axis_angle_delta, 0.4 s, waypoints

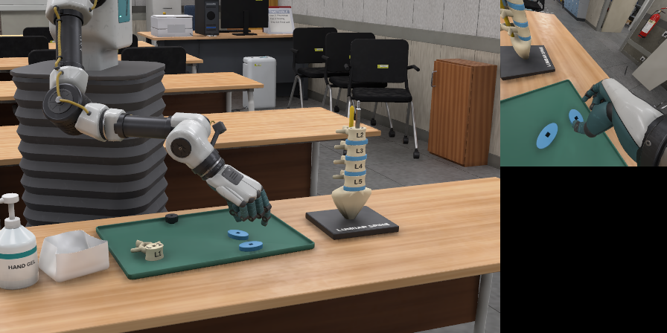R 497 -419 75, 12 33 -93, 96 -30 2, 29, tips 15 17 124, 15 77 125, 6 44 75, -10 40 66, -21 39 59. Base. Camera 751 -1818 575, -17 95 -26, 98 18 1

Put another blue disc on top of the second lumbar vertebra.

position: 0.0 0.0 -5.7; gripper: 2.9; thumb: 0.0 0.0 0.0; index: 0.0 -0.1 0.0; middle: 0.0 0.0 0.1; ring: 0.0 0.0 0.1; little: 0.0 0.0 0.0
base: 0.0 0.0 0.0
